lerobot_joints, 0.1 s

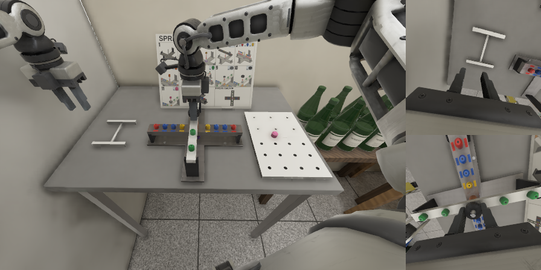R joints 111 28 -117 87 -69 76 163, 490 -134 115, -1 0 -100, 93 -36 -1, 34. L joints 100 19 -101 46 102 -92 5, 599 194 148, -1 0 -100, -36 -93 0, 36. Torso joints 459. Base. Head -20 46. Camera 115 -27 418, 65 -24 -72, -34 -94 0
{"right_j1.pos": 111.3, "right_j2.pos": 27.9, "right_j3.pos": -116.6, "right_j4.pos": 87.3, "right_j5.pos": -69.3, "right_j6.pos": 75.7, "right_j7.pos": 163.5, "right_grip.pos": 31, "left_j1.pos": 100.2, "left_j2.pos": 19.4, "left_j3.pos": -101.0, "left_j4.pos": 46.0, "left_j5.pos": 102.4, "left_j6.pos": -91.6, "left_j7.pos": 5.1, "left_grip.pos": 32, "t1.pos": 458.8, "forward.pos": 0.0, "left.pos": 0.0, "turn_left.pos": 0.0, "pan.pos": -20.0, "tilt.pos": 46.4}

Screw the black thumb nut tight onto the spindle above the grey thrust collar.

{"right_j1.pos": 111.2, "right_j2.pos": 27.9, "right_j3.pos": -116.6, "right_j4.pos": 87.1, "right_j5.pos": -69.3, "right_j6.pos": 75.7, "right_j7.pos": 163.3, "right_grip.pos": 42, "left_j1.pos": 100.2, "left_j2.pos": 19.3, "left_j3.pos": -101.0, "left_j4.pos": 45.9, "left_j5.pos": 102.4, "left_j6.pos": -91.6, "left_j7.pos": 5.0, "left_grip.pos": 32, "t1.pos": 458.8, "forward.pos": 0.0, "left.pos": 0.0, "turn_left.pos": 0.0, "pan.pos": -20.0, "tilt.pos": 46.4}
